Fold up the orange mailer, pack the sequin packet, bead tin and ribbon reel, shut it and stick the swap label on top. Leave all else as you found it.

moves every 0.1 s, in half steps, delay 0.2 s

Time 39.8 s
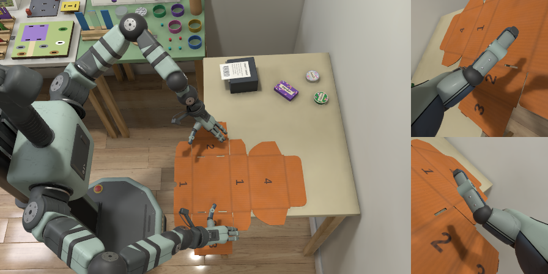C563 R496836332510596526599488506042t598535541i518589604m503590605r489590602e429744283 L475831422477597508412476541081t603480537i523380581m505373588r485378581e427743475

R510480498534510513500 L427514437490524486500e502518508
R510480498534510511500 L429514439490524486500m500497496e508522502
R512482496534510511500 L431514439490524486500e512520496
R516484496536508511500 L433512437490524486500e518520488
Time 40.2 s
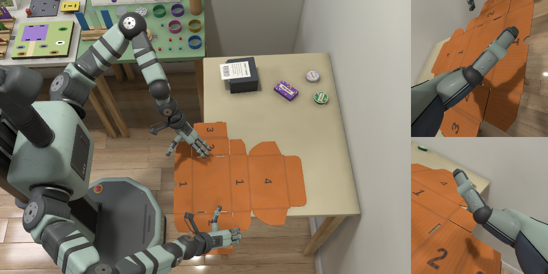C563 R499832333505587549600497496042t598535541i518589604m503590605r489590602e426747277 L461834409489599504419488558081t603480537i523380581m504372587r485378581e427746477

R520488496536510511500 L433514435490524486500
R522488496536510513500 L437518439490524486500
R522490498536510513500 L447530449492520488500
R524490498534510511500 L461538463494514492500
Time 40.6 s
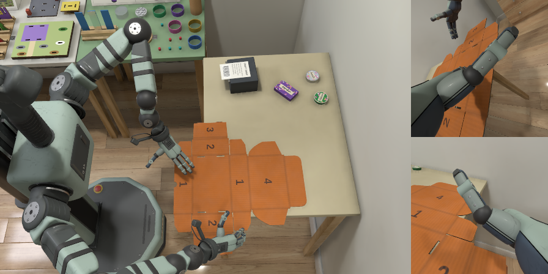C563 R503828333501570571599509490042t598535541i518589604m503590605r489590602e425753274 L447838394501600498431502572081t603480537i523380581m504371586r485378581e431750473

R524490498534510511500 L478542482496508496500
R526490496536510511500 L492534494
R524490496536510511500 L498518500
R524490496536510511500
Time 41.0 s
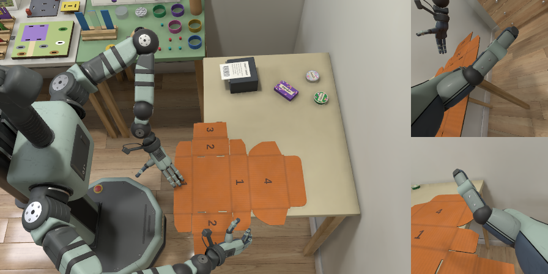C563 R508826333501553585597519487042t598535541i518589604m503590605r489590602e426759273 L443845391503600496435505576081t603480537i523380581m504371586r485378581e435760471

R524490496534510511500 Lm500495493
R524490496534510511500 L498508502
R524490498534510511500 L498526502
R526490498536510511500 L500538502m500500499
